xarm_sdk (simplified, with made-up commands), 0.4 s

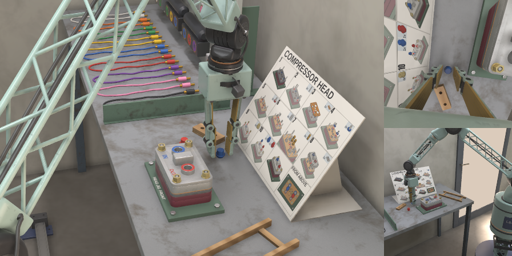R 102 -879 34, 0 0 -100, 65 76 0, 37. Base. Camera -591 392 930, 45 -74 -50, -84 -54 3
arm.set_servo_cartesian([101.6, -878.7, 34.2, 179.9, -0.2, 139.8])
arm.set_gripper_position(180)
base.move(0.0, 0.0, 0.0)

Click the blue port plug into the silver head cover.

arm.set_servo_cartesian([101.6, -878.6, 38.8, 179.9, -0.1, 139.6])
arm.set_gripper_position(72)
base.move(-0.1, 0.0, 0.0)
